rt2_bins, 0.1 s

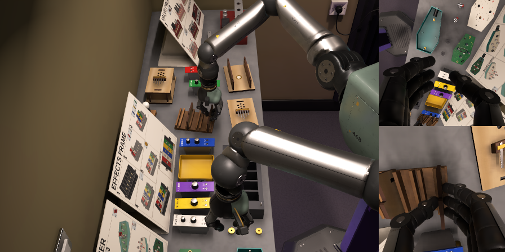R 327 -602 63, -1 0 -100, -81 59 1, 5, tips 0 -13 145, 23 9 147, 0 9 147, -23 8 147. L 564 -4 328, 0 0 -100, 98 -18 0, 22, tips 0 21 145, 23 -19 147, 0 -19 147, -23 -19 147. Base. Camera 819 468 1304, -23 -63 -74, -91 41 -6

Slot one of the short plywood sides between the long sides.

0 128 128 128 128 128 128 255 128 129 127 128 128 128 128 128 128 128 128 128 128 128 128 128 128 128 210 128 128 128 128 128 128 128 128 128 128 128 128 128 128 128
